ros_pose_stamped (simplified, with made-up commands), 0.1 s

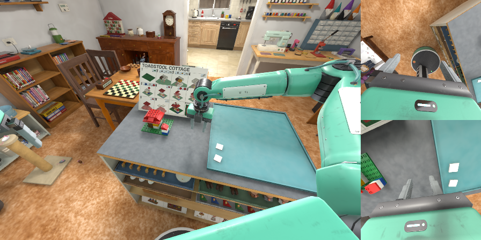R 547 -200 95, 0 0 -100, -55 -84 0, 46. L 416 379 265, -1 0 -100, 39 -92 0, 110. Base. Camera 136 -17 561, 71 -16 -68, -22 -98 0
right_pose: {position: {x: 0.5470, y: -0.1997, z: 0.0948}, orientation: {x: -0.958, y: 0.286, z: -0.002, w: 0.001}}
right_gripper: {position: 0.0458}
left_pose: {position: {x: 0.4161, y: 0.3794, z: 0.2649}, orientation: {x: -0.980, y: -0.198, z: 0.003, w: 0.001}}
left_gripper: {position: 0.1100}
base: {forward: 0.0000, left: 0.0000, turn_left: 0.000}

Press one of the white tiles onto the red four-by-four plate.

right_pose: {position: {x: 0.5132, y: -0.2446, z: 0.0822}, orientation: {x: -0.954, y: 0.298, z: -0.001, w: 0.001}}
left_pose: {position: {x: 0.4161, y: 0.3794, z: 0.2645}, orientation: {x: -0.980, y: -0.198, z: 0.003, w: 0.002}}
